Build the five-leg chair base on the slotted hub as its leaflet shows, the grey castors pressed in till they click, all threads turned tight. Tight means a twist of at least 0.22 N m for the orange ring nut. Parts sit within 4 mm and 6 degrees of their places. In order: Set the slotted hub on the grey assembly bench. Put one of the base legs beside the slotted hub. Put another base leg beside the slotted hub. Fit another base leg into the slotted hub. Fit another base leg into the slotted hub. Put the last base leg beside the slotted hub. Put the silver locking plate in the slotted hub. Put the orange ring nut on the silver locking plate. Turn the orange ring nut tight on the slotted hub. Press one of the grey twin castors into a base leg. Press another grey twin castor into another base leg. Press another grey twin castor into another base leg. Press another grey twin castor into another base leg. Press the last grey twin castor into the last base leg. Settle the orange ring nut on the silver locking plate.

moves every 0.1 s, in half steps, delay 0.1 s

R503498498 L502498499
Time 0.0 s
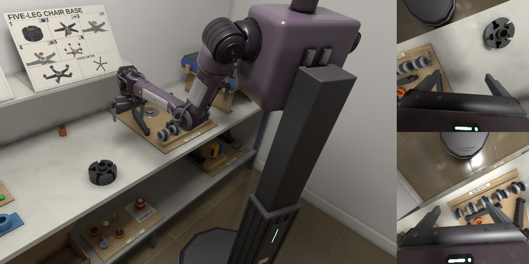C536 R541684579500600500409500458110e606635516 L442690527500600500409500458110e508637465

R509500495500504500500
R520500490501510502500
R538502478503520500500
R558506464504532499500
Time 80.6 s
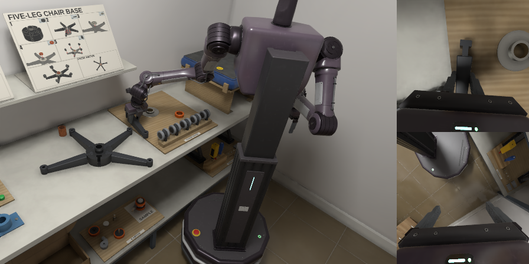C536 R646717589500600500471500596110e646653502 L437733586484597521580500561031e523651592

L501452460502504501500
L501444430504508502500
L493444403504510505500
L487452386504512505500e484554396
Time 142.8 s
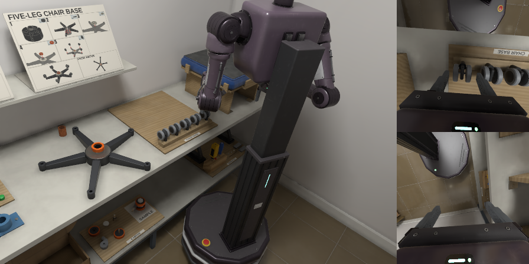C536 R617700611500600500434500575110e652636531 L536720610500600500431500427065e527651522

L499536498
L500524497
L500510497
hold
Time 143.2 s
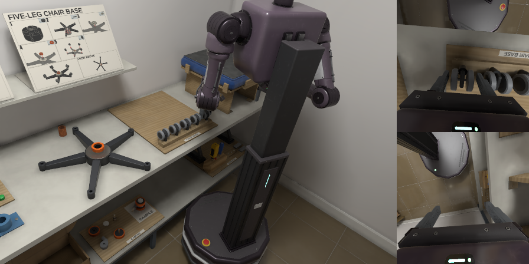C536 R617700611500600500434500575110e652636531 L536728611500600500432500427065e526651524

hold
L502500499500500500460
L502500499500500500460
L500498500500500500460
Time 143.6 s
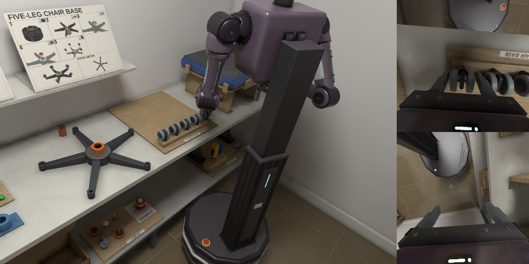C536 R617700611500600500434500575110e652636531 L536729611500600500432500427065e526651524

L499498498
L499498498500500500460
L500500497500500500490
L500500497500500500490
L500500497500500500490
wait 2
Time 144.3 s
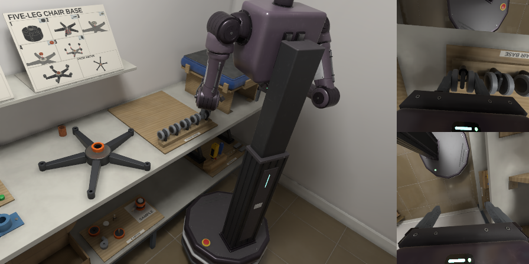C536 R617700611500600500434500575110e652636531 L536728611500600500432500426046e526651524

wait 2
L500482497
L499466498500502500500
L490454507503508500500
L479448516503516500500
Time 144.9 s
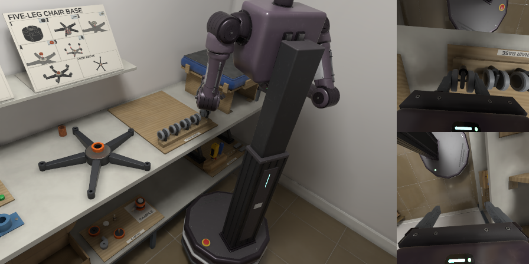C536 R617700611500600500434500575110e652636531 L536724611500600500431500428046e526651523

L451450522503528500500
L425458520504540499500
L402470497504544499500
L387484470501546502500
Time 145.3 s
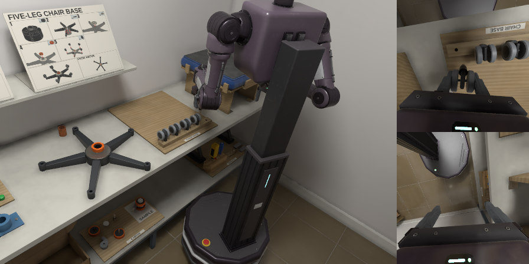C536 R617700611500600500434500575110e652636531 L523714615501600503416502446046e528651525

L381494450500544503500
L381500442498540501500e490500497
L384504437498540501500e482498503
L386506436498540501500e475498504
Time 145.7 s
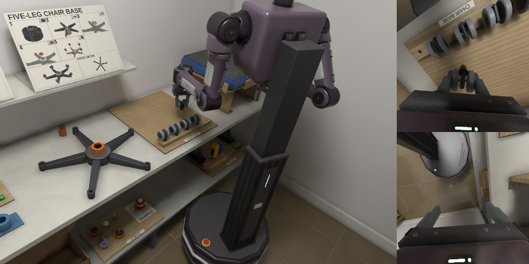C536 R617700611500600500434500575110e652636531 L497713604501600503403502477046e527651523

L388508435498540501500e467498503
L389510433498540501500e456496501
L391510432498538501500
L391510432497540502500
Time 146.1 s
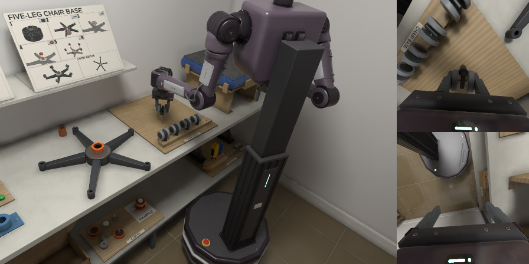C536 R617700611500600500434500575110e652636531 L471715590501600501400501508046e520650524

L394510433500540503500
L400510435500536503500
L416508446498530501500
L433504458498524501500
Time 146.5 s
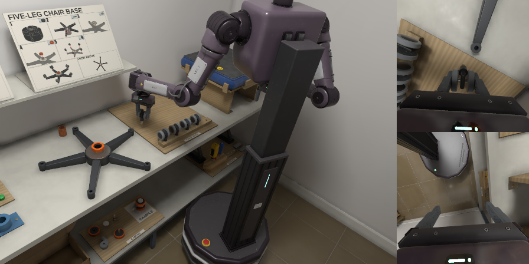C536 R617700611500600500434500575110e652636531 L448718575500600500407500536046e504646519

L455502471501518502500
L475500481501510502500
L493498490
hold
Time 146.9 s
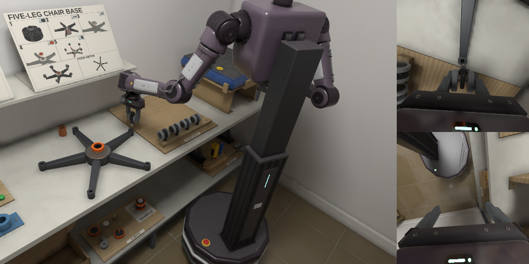C536 R617700611500600500434500575110e652636531 L439719570500600500411500546046e495642515

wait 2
L502498499
hold
L503498500
L504498502500502500500
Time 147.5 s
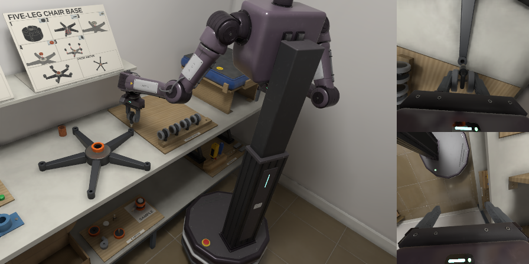C536 R617700611500600500434500575110e652636531 L439719570500600500411500546046e495642515

hold
hold
L503496498
hold
hold
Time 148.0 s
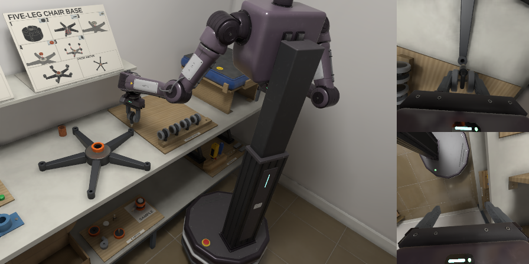C536 R617700611500600500434500575110e652636531 L439719570500600500412500547046e494642515

hold
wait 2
L500504493
L496510485503500500500
L498516487504500499500
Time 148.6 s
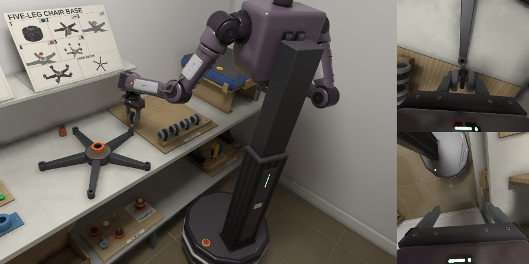C536 R617700611500600500434500575110e652636531 L439720569500600500412500547046e494642515

L500516490
L501516494
L502512499
L503506500
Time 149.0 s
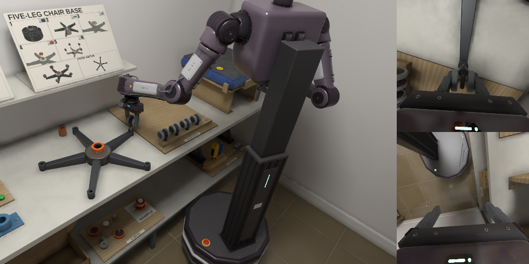C536 R617700611500600500434500575110e652636531 L438724567501600502412500547046e494641513

hold
hold
hold
L502506499
L502516499
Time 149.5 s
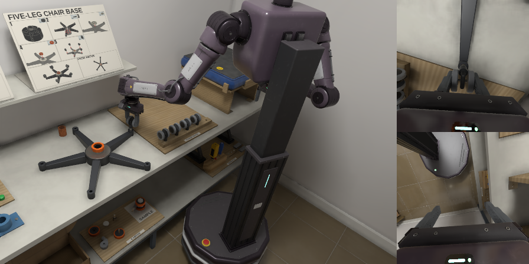C536 R617700611500600500434500575110e652636531 L438725567500600502412499547046e494641513

L502522499
L503526500
L504532499
L504542499
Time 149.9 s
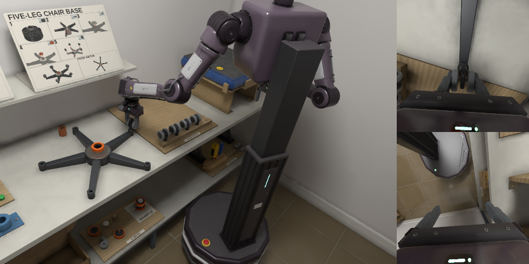C536 R617700611500600500434500575110e652636531 L438728567501600502412499547046e493641513

L503544498
L503542498
L503526498
L503510498
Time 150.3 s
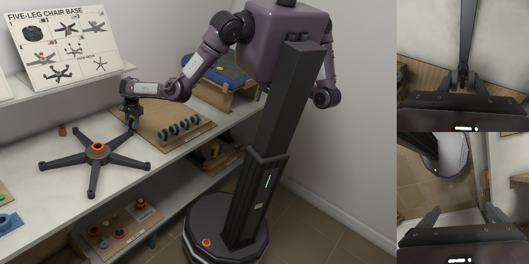C536 R618700611499600500434500575110e652636531 L438728567500600502412499547046e492640514

L504498499
L504488499
L504486499
hold
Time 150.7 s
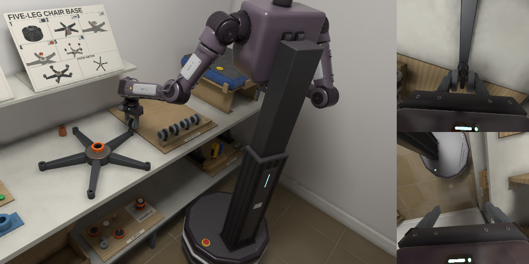C536 R616700611500600500434500575110e652636531 L438727568501600503412500547046e493641513

hold
hold
hold
L502500499497498502516
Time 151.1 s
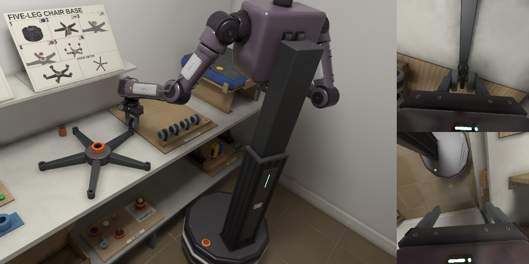C536 R617700611500600500434500575110e652636531 L439727568501600504412499547046e493641512

L502504499
hold
L503500498
hold
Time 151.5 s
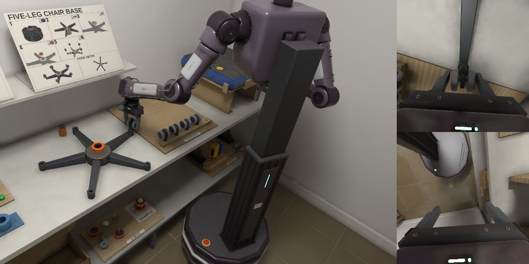C536 R617700611500600500434500575110e652636531 L439727568500600503412499547062e493641513

hold
L502500499
hold
hold
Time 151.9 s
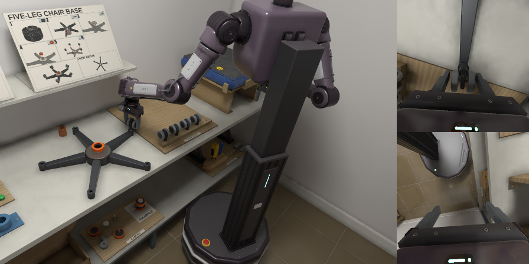C536 R617700611500600500434500575110e652636531 L438728567500600502412499547062e493641513

hold
L502482499
L502464499500500500503e508506504
L506452501
L515446504500496500500
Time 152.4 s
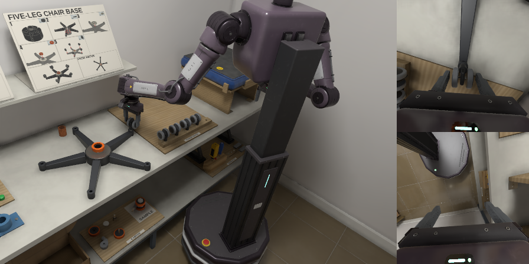C536 R617700611500600500434500575110e652636531 L438723567500600502412499547062e494642513

L537452512501484504500
L564466524500472507500e567530509
L591474534500460507500e608540523
L612478538499452506500e627534522
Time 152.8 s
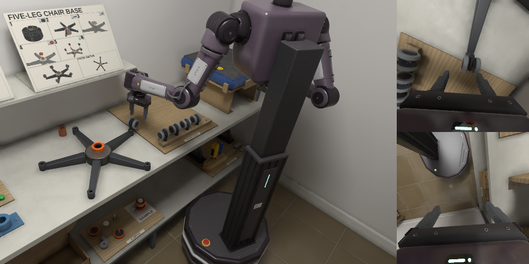C536 R616700611500600500434500575110e652636531 L448713571496600503406495532065e503646514

L622484538497446502500e611518504
L624490541497446500500e583506490
L623496540499448498500e558500481
L622498538500448497500
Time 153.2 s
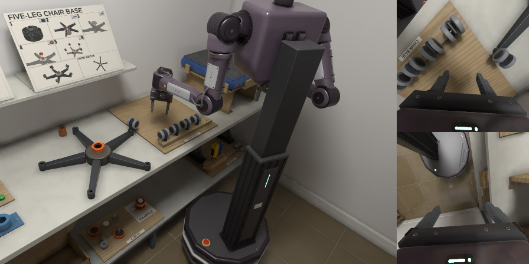C536 R617700611500600500434500575110e652636531 L475710581494600499400494493065e527651516

L623500540502448496500
L624504541502448496500
L617508539502450496500
L609514535503452498500
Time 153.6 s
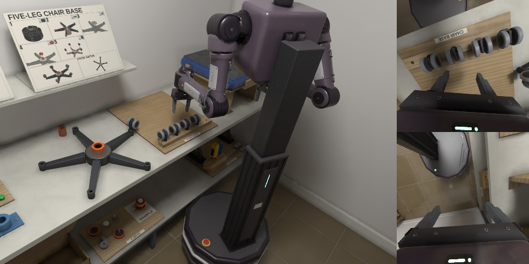C536 R617700611500600500434500575110e652636531 L502711590497600498411496454065e533650510

L592520528503462498500
L569524521503472498500
L544520515505480496500
L526512508503488498500
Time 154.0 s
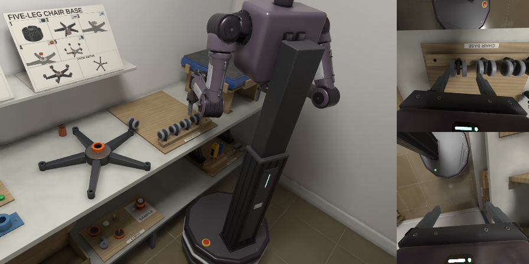C536 R617700611500600500434500575110e652636531 L520716595499600499427498432065e529650508

L514506502
hold
hold
hold
L500498500
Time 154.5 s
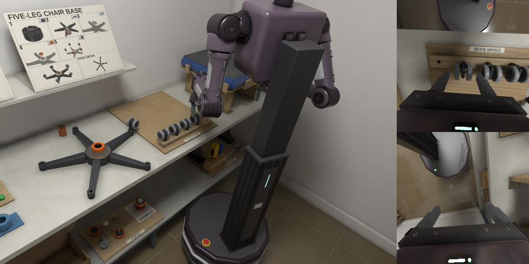C536 R617700611500600500434500575110e652636531 L523717596499600500429500429065e528650508

hold
L498498501
hold
hold
hold
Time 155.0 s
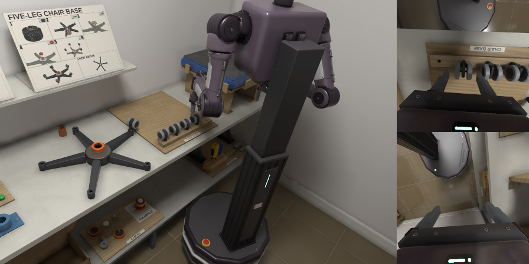C536 R617700611500600500434500575110e652636531 L522717597499600500429500430065e528650509

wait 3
L500500497
hold
L501500494
hold
L500500497
hold
hold
L500510497500496500500
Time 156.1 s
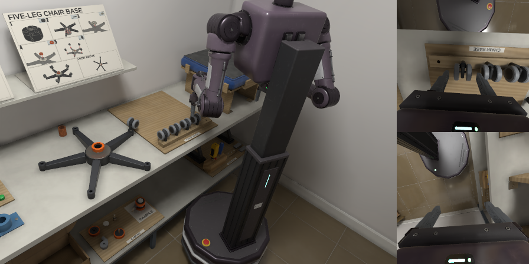C536 R617700611500600500434500575110e652636531 L522717596499600500429500430065e528650508

L499524496500492500500
L499538496502494499500
L500548497
L500540497
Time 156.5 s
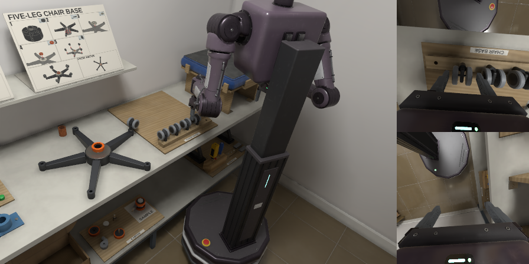C536 R617700611500600500434500575110e652636531 L522724596500600500432500427065e527650508

L500524497500500500500
L499510498
L502502499
hold
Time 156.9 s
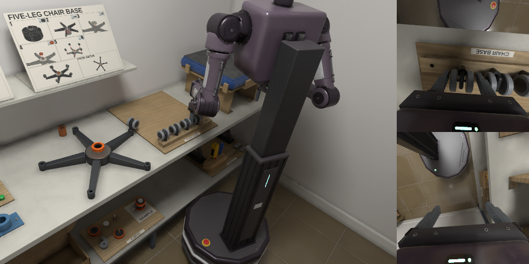C536 R617700611500600500434500575110e652636531 L522729596500600500432500427065e524650509

L500500497500500500460
L499500498500500500460
L500498500500500500460
L502498499500500500460
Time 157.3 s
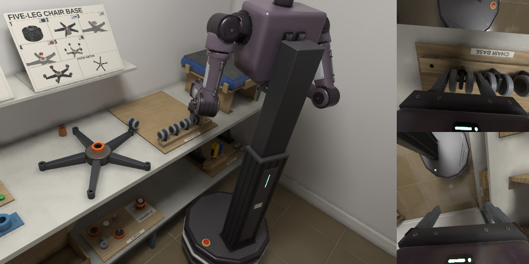C536 R617700611500600500434500575110e652636531 L522729596500600500432500427057e524650509

L500500497500500500460
L500500497500500500490
L500500497500500500490
L500500497500500500490
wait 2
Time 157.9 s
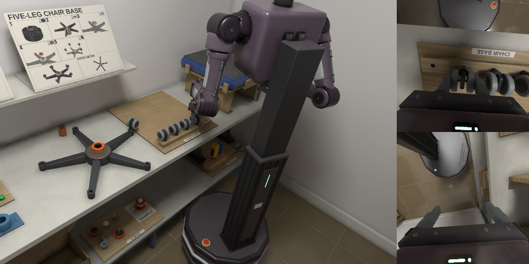C536 R617700611500600500434500575110e652636531 L522729596500600500432500427046e525650509

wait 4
L500484497
L500466497498502501500
L505454496500510500500
L511454492500522500500
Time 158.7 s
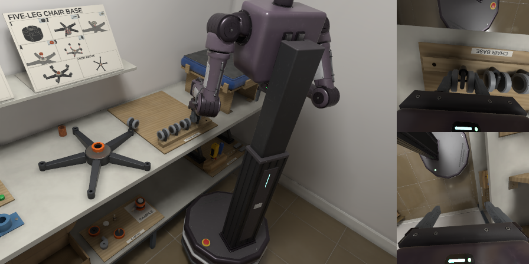C536 R617700611500600500434500575110e652636531 L522725596500600500432500427046e526650509

L514458479502546499500
L512462463502568499500
L502468443500580500500
L491474429498582501500
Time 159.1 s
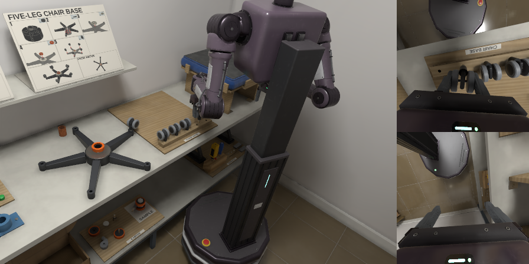C536 R617700611500600500434500575110e652636531 L525716591501600501411501454046e529649503

L486478425498580501500
L486478428500576500500e522484463
L488482438500564500500e522488473
L491486452498550501500e519490478
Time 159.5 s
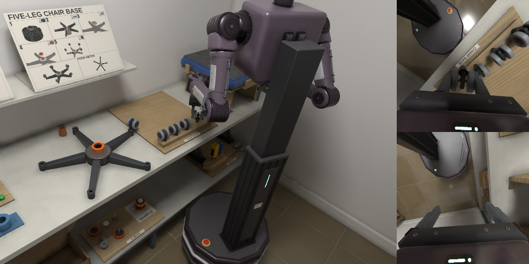C536 R617700611500600500434500575110e652636531 L522710575500600501401500514046e533645493

L495492466498534501500e514492485
L497494480500520500500e507494492
L498498491500510500500e503496498
Le503498500
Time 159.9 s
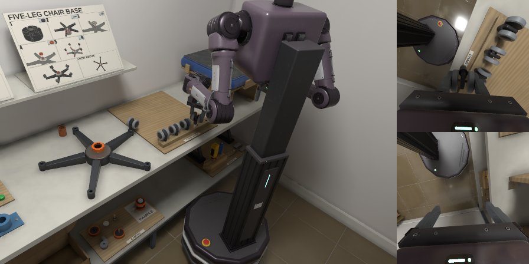C536 R617700611500600500434500575110e652636531 L521708568500600500409500542046e535643489

L502500499
hold
hold
hold
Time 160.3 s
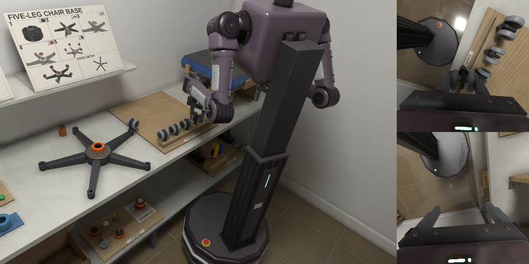C536 R617700611500600500434500575110e652636531 L520708567500600500410500543046e535643489

hold
hold
L501498502
hold
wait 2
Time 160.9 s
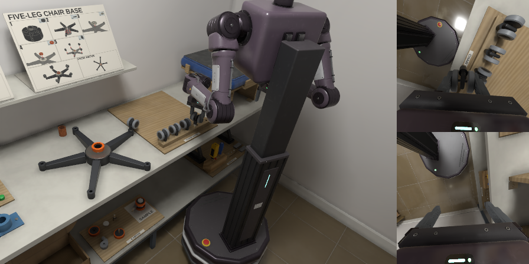C536 R617700611500600500434500575110e652636531 L521708568500600500410500543046e536643489

B499503500
B495513499
B489526499
B484538499
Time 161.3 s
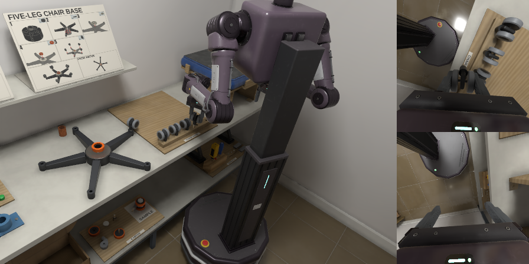C536 R615700609500600499434500576110e651636530 L519708566499600500410500543046e534643487

B480547499
B478553498
B478554498
B479550499
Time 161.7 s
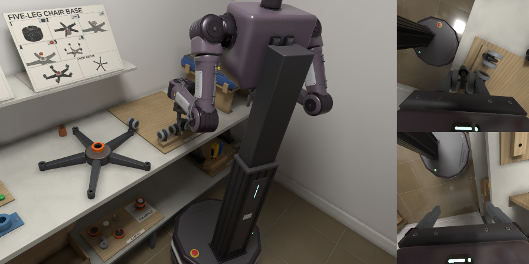C536 R599700590500600500435500576110e637636513 L502708547500600500410500543046e520643471

B482544499
B486534499
B491522499
B496509500
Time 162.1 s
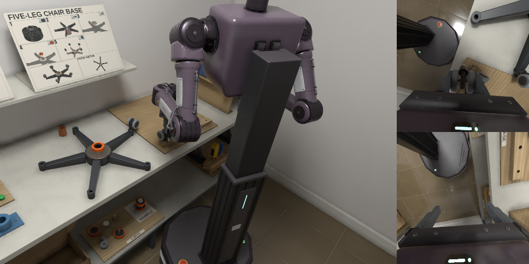C536 R586700575500600500435500576110e622636497 L489708533500600500410500543046e505643456

hold
hold
hold
hold
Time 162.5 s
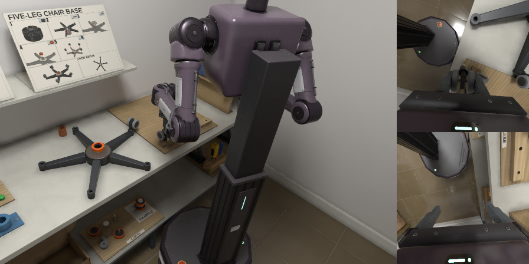C536 R586700576500600500435500576110e620636495 L490708533500600500410500544046e503643454

hold
hold
hold
hold
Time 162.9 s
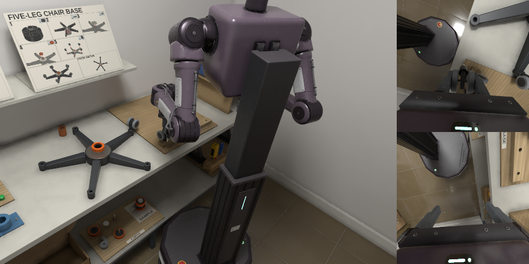C536 R585700575500600500435500576110e621636495 L489708533500600500410500543046e503643454

hold
L497502492500510500500
L490504480500524500500
L481510462497544500500e484486472
